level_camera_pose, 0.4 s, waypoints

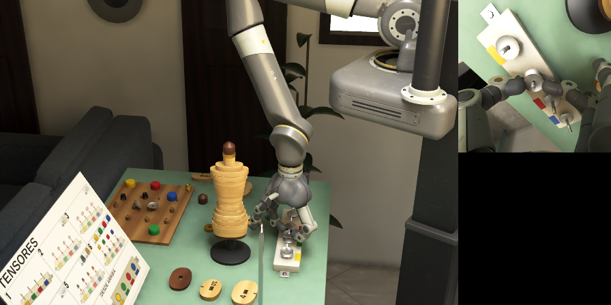R 139 934 1379, 0 100 -1, -68 1 73, 22, tips 0 -25 158, 30 95 176, 0 21 160, -30 97 176. Base. Camera 981, -1 45 89, 100 1 0
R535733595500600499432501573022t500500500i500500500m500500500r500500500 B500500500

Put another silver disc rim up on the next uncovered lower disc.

R535735595500600500432500573008t500504498m500495498
